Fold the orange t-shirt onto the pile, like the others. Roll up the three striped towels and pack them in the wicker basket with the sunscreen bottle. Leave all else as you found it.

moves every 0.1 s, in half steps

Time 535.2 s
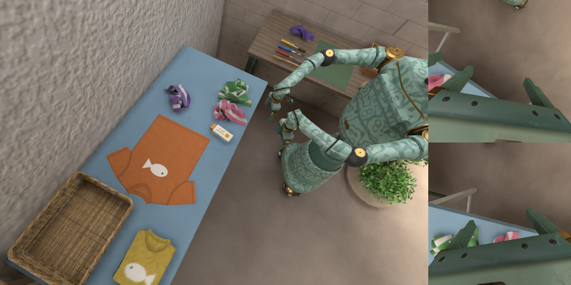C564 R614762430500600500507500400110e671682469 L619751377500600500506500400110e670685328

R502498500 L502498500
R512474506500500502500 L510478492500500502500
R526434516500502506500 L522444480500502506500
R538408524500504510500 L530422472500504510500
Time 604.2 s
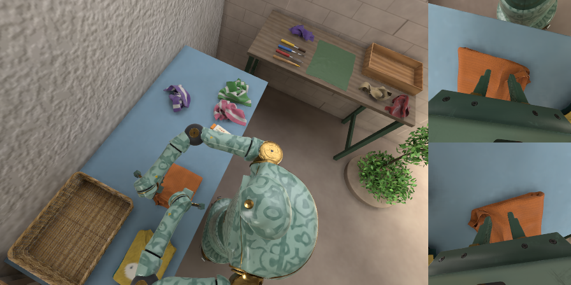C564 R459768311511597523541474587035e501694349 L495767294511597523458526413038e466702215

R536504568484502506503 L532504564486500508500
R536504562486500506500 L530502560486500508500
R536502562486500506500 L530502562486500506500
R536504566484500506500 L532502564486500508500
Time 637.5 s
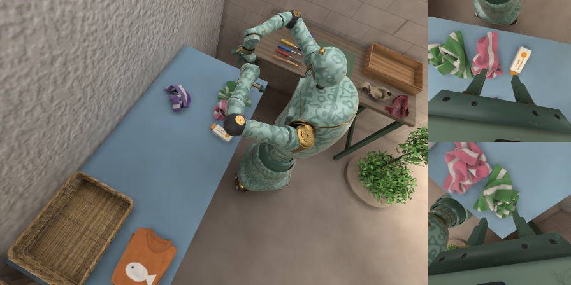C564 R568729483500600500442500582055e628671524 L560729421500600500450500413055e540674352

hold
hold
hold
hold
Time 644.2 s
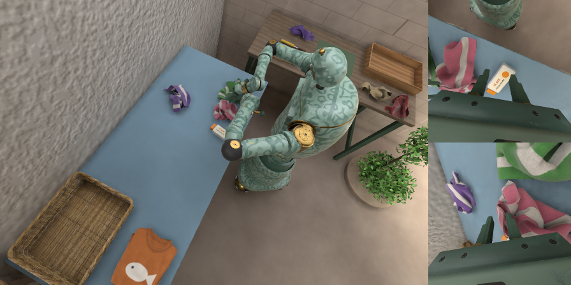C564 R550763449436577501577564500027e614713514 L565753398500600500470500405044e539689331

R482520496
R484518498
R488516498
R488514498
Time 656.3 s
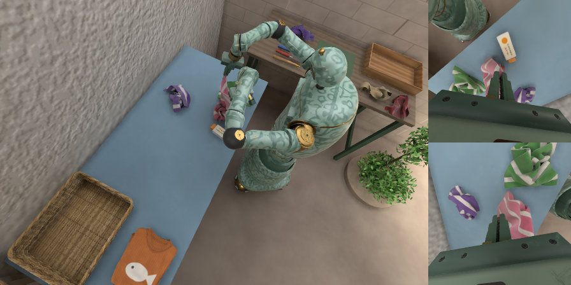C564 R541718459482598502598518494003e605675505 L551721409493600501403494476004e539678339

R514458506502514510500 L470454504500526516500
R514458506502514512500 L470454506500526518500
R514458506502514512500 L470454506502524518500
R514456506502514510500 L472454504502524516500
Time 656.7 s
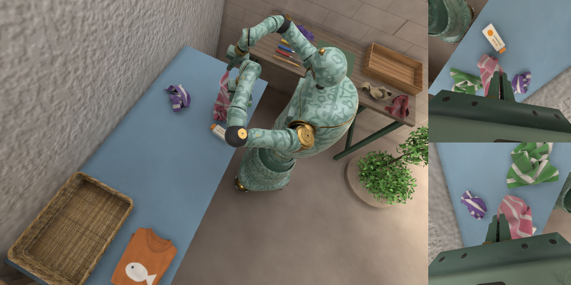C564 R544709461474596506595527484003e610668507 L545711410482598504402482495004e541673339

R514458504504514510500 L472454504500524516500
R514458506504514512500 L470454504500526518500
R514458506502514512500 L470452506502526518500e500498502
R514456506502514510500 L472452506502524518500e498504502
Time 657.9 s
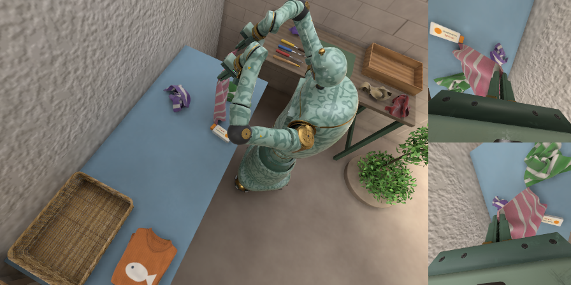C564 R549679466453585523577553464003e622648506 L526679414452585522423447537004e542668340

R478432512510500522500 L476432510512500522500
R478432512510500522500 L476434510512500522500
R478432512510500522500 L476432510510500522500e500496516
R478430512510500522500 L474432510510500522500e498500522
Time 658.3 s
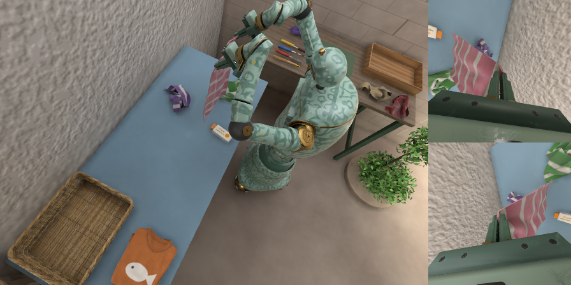C564 R543663469438573529566568469003e624645504 L519662417438573529434432531004e543665343

R482436512510500520500 L476438510510500520500
R490460506506500512500 L486460504506500514500
hold
R500498500502500502500
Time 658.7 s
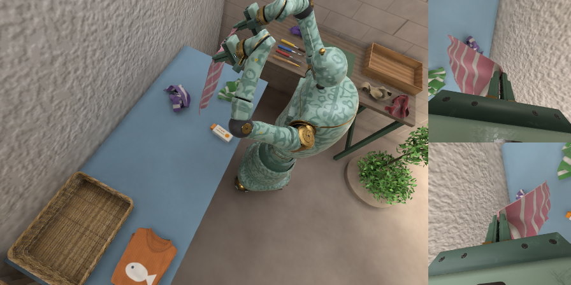C564 R541656470433568532561574471003e624643503 L516656417433567532440426529004e543665346

L502500500
hold
hold
hold
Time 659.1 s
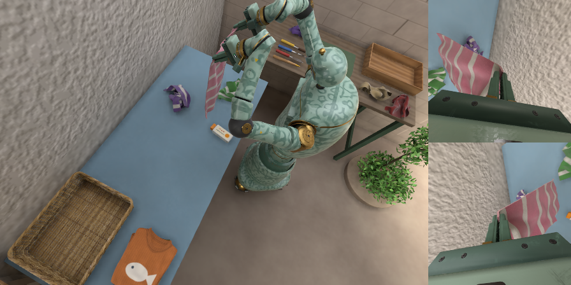C564 R541656470433567532561574472003e624643503 L517656418433567532440426529004e543665346

hold
hold
hold
hold
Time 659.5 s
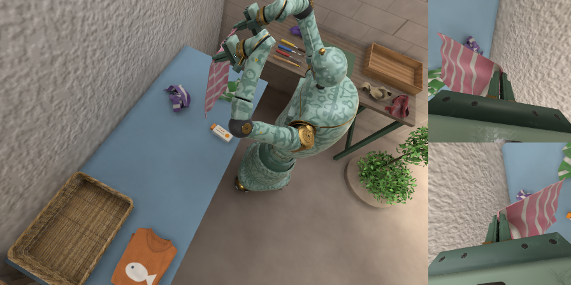C564 R541656470433567532561574471003e624643503 L517656418433567532440426529004e543665346

hold
hold
hold
hold
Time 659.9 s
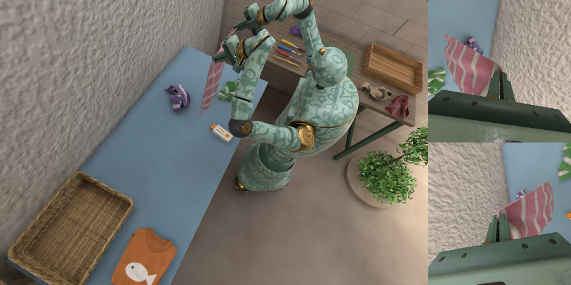C564 R541656470433567532561574471003e624643503 L517656418433567532440426529004e543665346

hold
hold
hold
hold
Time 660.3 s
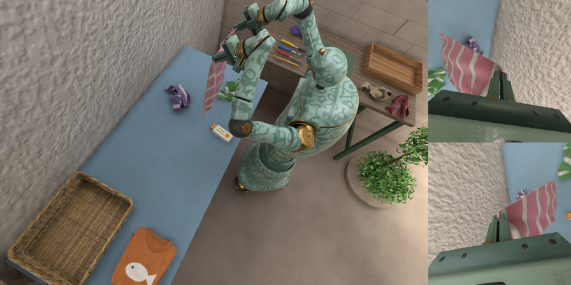C564 R541656470433567532561574471003e624643503 L517656418433567532440426529004e543665346

hold
hold
hold
hold
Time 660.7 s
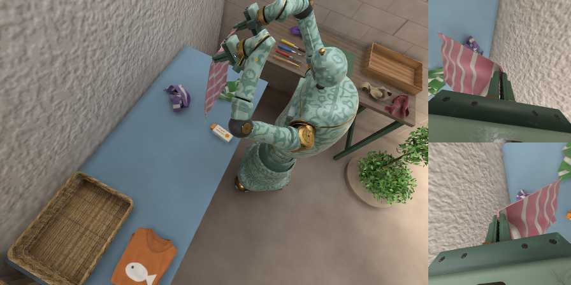C564 R541656470433567532561574471003e624643503 L517656418433567532440426529004e543665346

hold
hold
hold
hold
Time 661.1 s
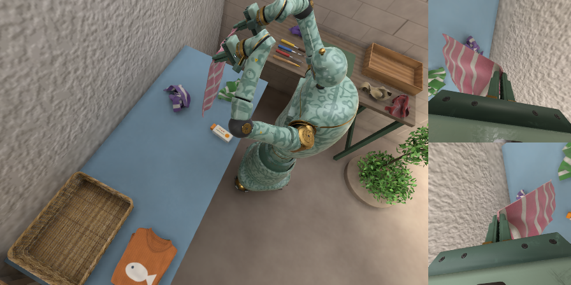C564 R541656470433567532561574471003e624643503 L517656418433567532440426529004e543665346

hold
hold
hold
hold
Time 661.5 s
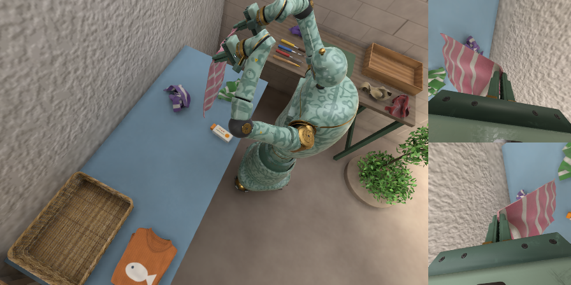C564 R541656470433567532561574471003e624643503 L517656418433567532440426529004e543665346

hold
hold
hold
hold
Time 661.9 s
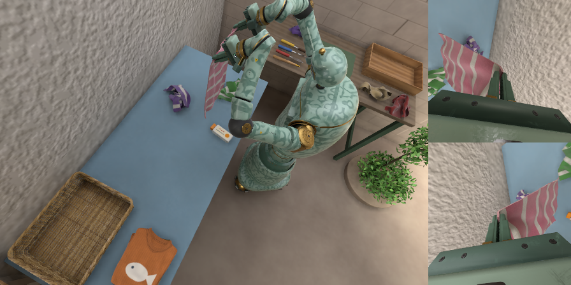C564 R541656470433567532561574471003e624643503 L517656418433567532440426529004e543665346

hold
hold
hold
hold
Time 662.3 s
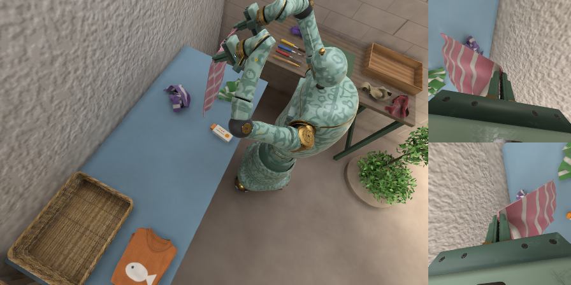C564 R541656470433567532561574471003e624643503 L517656418433567532440426529004e543665346

hold
hold
hold
hold
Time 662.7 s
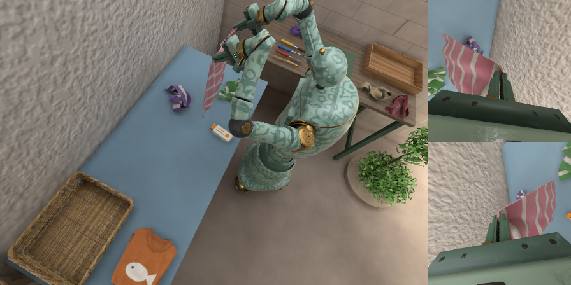C564 R541656470433567532561574471003e624643503 L517656418433567532440426529004e543665346

hold
hold
hold
hold
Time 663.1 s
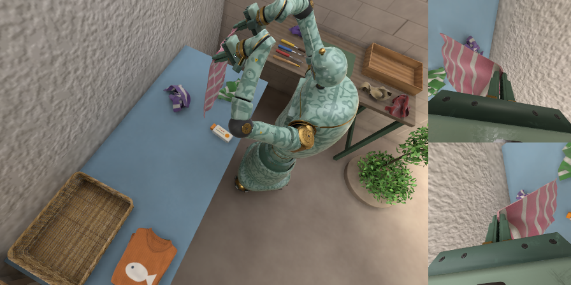C564 R541656470433567532561574471003e624643503 L517656418433567532440426529004e543665346

hold
hold
hold
hold
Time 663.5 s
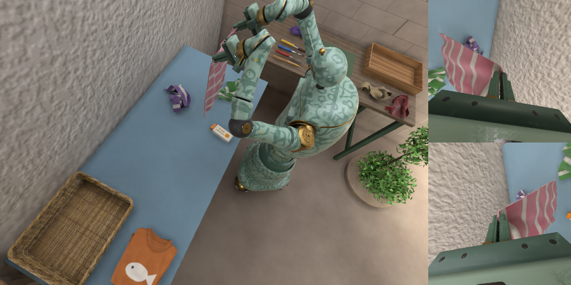C564 R541656470433567532561574471003e624643503 L517656418433567532440426529004e543665346

hold
hold
hold
hold
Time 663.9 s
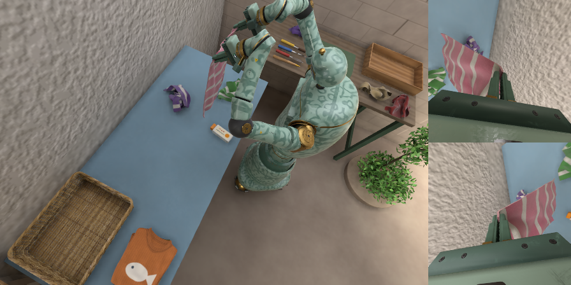C564 R541656470433567532561574471003e624643503 L517656418433567532440426529004e543665346

hold
hold
B500501500
B501505500
B501513500
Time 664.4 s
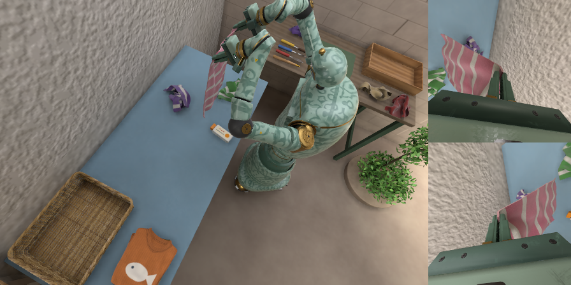C564 R540656469433567532561574471003e624643502 L516656417433567532440426529004e542665345

B502522500
B503530499
L498500494502500500500 B504537499
B505544499
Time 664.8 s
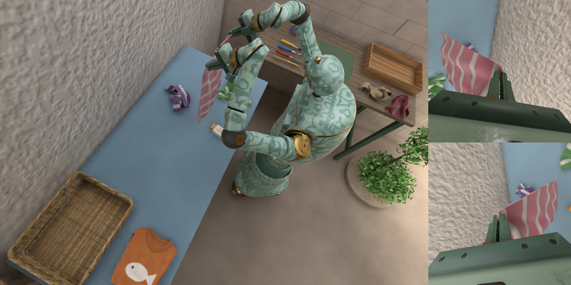C564 R533656457433567532561574471003e617643491 L508656404433567532440426529004e536665334

B506550499
B506554499
L500498498 B506557499
B506560499
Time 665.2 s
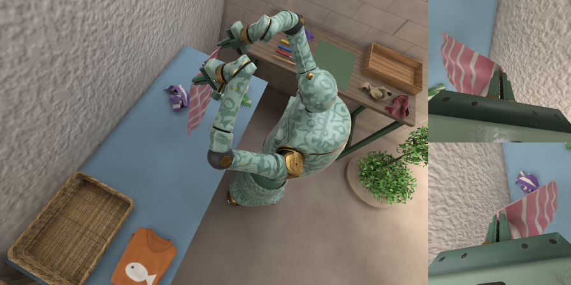C564 R520656436433567532561574471003e605643471 L496656383433567532440426529004e523665314

B506562499
B507562499
B507560499
B506558499
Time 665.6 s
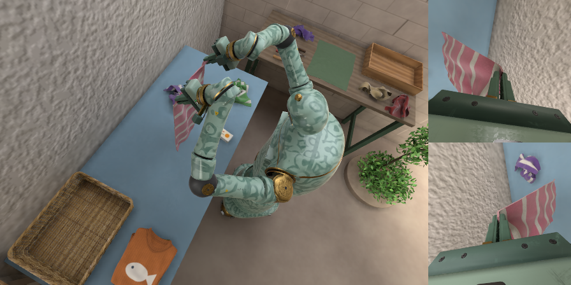C564 R508656415434567533561574471003e592643447 L483656363433567533440426529004e509665291

B506555499
B506550499
B505545499
B504538499
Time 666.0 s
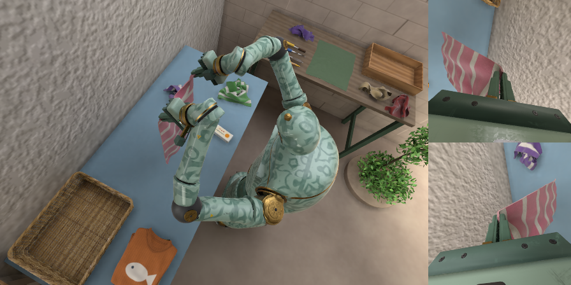C564 R495656394434567533561574471003e580643428 L470656342434567533440426529004e497665272

B503530499
B502523500
B501515500
B501507500
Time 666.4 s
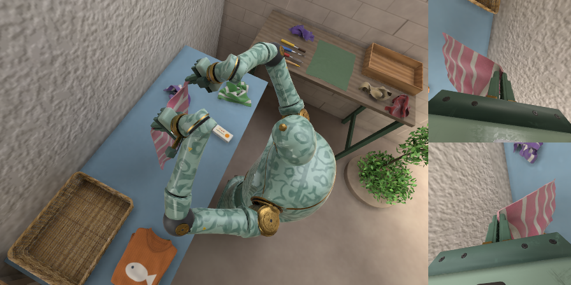C564 R491656387434567533561574471003e575643419 L466656335434567533440426529004e491665263

hold
hold
hold
hold
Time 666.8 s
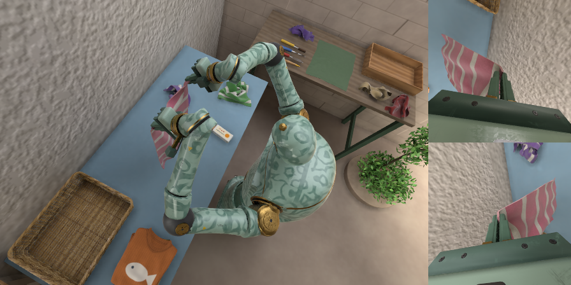C564 R491656387434567533561574471003e574643419 L466656335433567533440426529004e491665263

hold
hold
hold
hold
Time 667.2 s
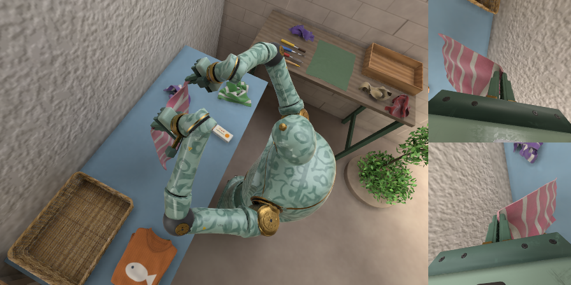C564 R491656387434567533561574471003e574643419 L466656335434567533440426529004e491665263

hold
hold
hold
hold
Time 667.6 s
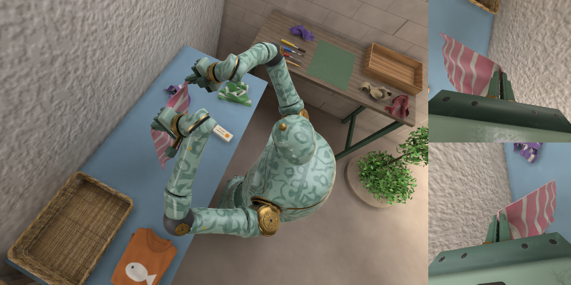C564 R491656387434567533561574471003e574643419 L466656335434567533440426529004e491665263

hold
hold
hold
hold
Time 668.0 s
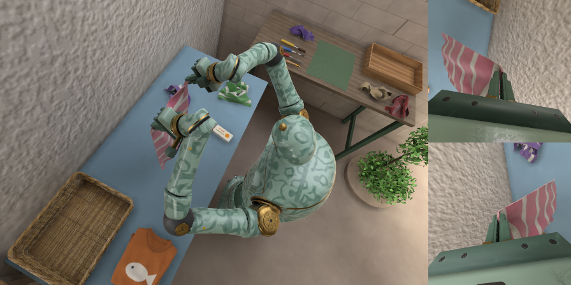C564 R491656387434567533561574471003e574643419 L466656335434567533440426529004e491665263

hold
hold
R480504516502500504500 L480502516502500506500
R460508534504500510500 L458508532504500510500
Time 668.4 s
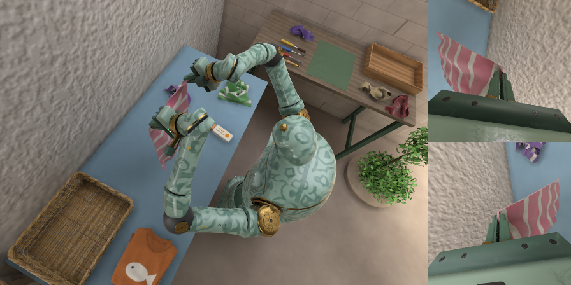C564 R488656389433566534559575471003e574645419 L463656337432565533442424529004e490666264

R450512544504500512500 L450512540506500510500
R452510544506498512500 L450510538506500512500
R456506540506498512500 L454506536506498514500
R456506538506500512500 L454506536506498514500
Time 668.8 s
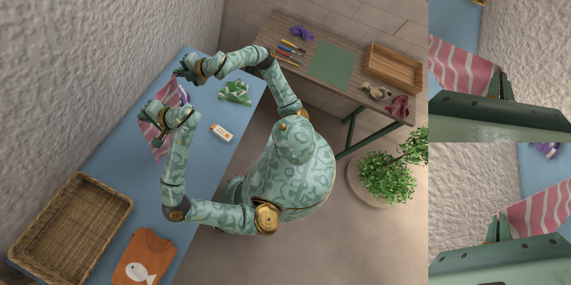C564 R477659399427559535553581475003e570652422 L451659346427559535447419526004e488675273

R454508540506500514500 L452508536506500512500
R452508540506500514500 L452508536508500512500
R454508540506500512500 L454508536508500514500
R454506540506498512500 L454506536506500514500
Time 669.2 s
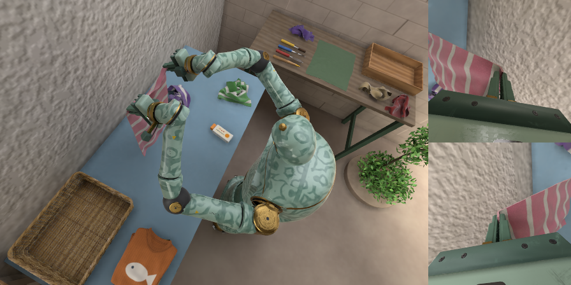C564 R466661408423551538546586478003e566659424 L440661354422551537454414522004e488681279

R454506540506498512500 L452506536506500512500
R454508540506500512500 L454506538506500512500
R454508540506500514500 L454508536506500514500
R456508536506498514500 L454508534506500514500
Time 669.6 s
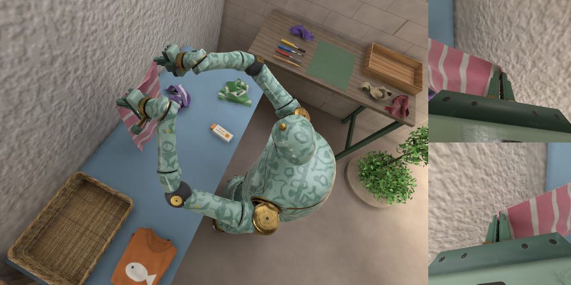C564 R455663417419543539539590482003e562665424 L429663362418543539461410519004e489683285

R458510528504498510500 L456510528506500510500
R462512522502500508500 L462512522504500508500
R464512518504500506500 L464512518504500508500
R464514514504500506500 L464512518504500506500
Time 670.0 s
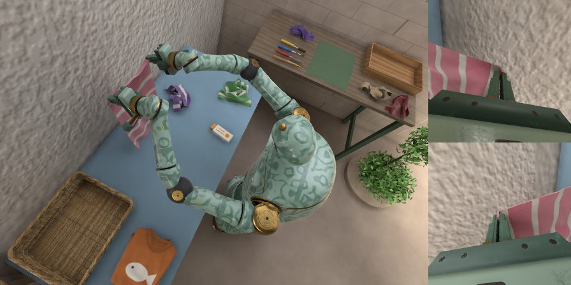C564 R446666422417538540535592484003e558669422 L420666367416538539466408517004e490684289

R464512516502500508500 L464512518504500506500
R462514516502500506500e480508478 L464512516504500506500
R462514516502500506500 L464512518504500506500
R464510516502500508500 L464512516504500508500
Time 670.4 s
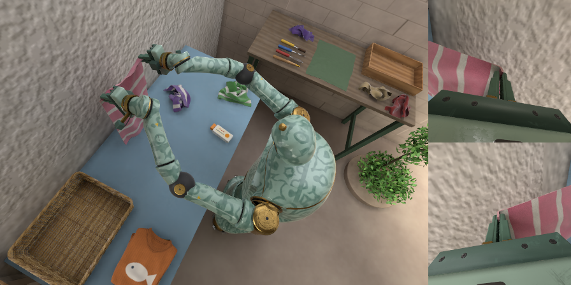C564 R438670426415534540531594485003e554671417 L411670371415534540469406515004e491684293

R464512516504500506500 L466512518
R468514514504500506500 L468512516502500506500
R488516504 L488514506502500504500
R508520496500500500500 L510520496
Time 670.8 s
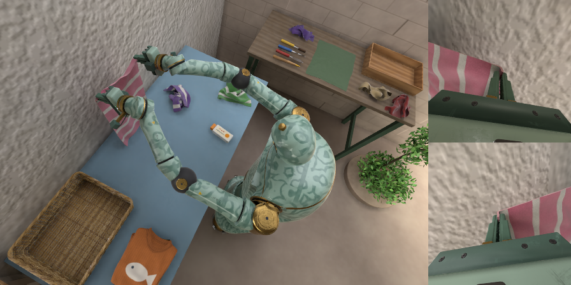C564 R433674428414531541528595487003e550675413 L407674373414532540472405514004e493684297

R518522492498500498500 L518522492500500498500
R520524490498498498500 L518524490
R518524492498500496500 L518524492498500498500
R520526490498500496500 L518526490498500496500
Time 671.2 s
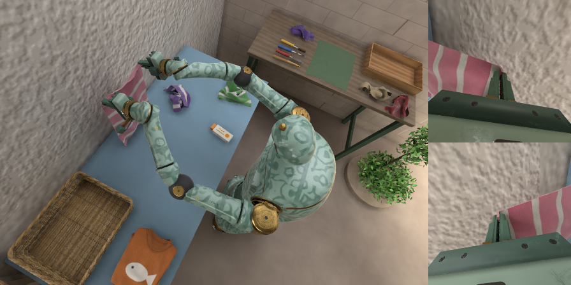C564 R437680427415534540531594485003e553677418 L411680372415534540470406515004e490690293

R528526484496500494500 L528526486498500492500
R538528482496500490500 L538526482496500490500
R542528480494500488500e520494524 L542526480494500488500
R542528480494500486500 L540528480494500488500
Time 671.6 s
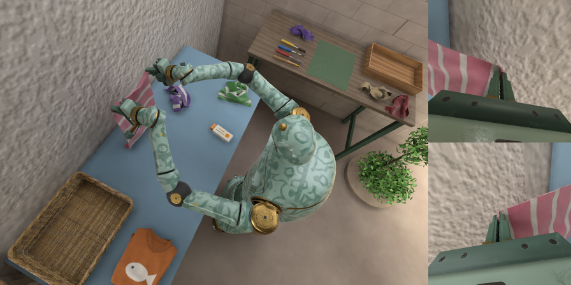C564 R445686423418541539537591482003e557678424 L419686368418541539463409518004e489695287

R542530480494500486500 L540530480494500488500
R542532480494500486500 L540530480494500486500
R540530480494500486500 L540530480494500486500
R542530480492500486500 L542530480492500486500
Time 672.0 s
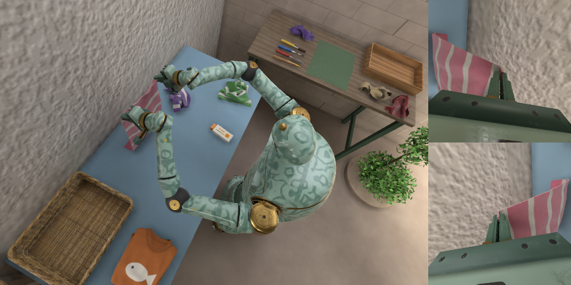C564 R454693418422551537546586479003e561678428 L427693363422550537455413522004e488700283

R542536478492500486500 L544538480492500484500e498514482
R542542480492500484500 L544542480492500484500e498512482
R544546478492500482500 L542546480492500484500
R544546478492500482500 L542546478492500482500
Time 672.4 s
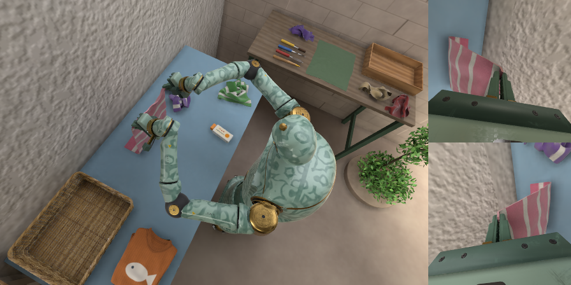C564 R463703414428561534555579474003e564679432 L437703359428560534445420526004e488704279

R544546478492500484500 L544548478492500482500
R544546480492500484500 L544546480492500482500
R544546478492500482500 L544546480492500482500
R544546478492502482500 L544546480492500482500
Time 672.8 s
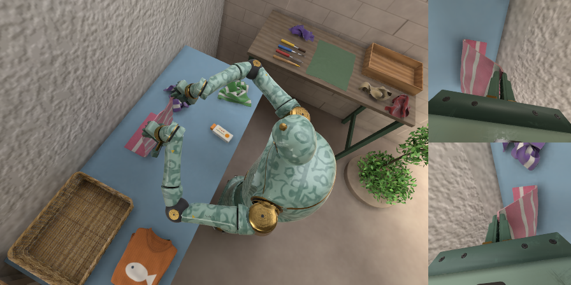C564 R471712410435570530563572470003e567681434 L445712355435569531437428529004e488708275

R544546478492500484500 L544548478490500484500
R544546478492500484500 L544546478490500484500
R546546480492500482500 L546546480492500482500
R544544480492500482500 L546546480492500482500
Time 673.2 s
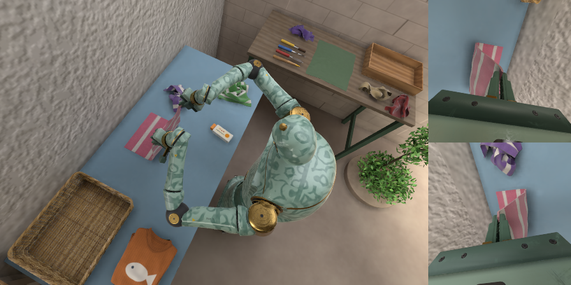C564 R482724405445580526572560466003e569683436 L456723350445579526429439534004e488711271

R544544478492500484500 L544546478492500482500
R546546478492500484500 L544546478492500482500
R546546478492500484500 L544546478492500484500
R544542478492500484500 L544544480492500484500
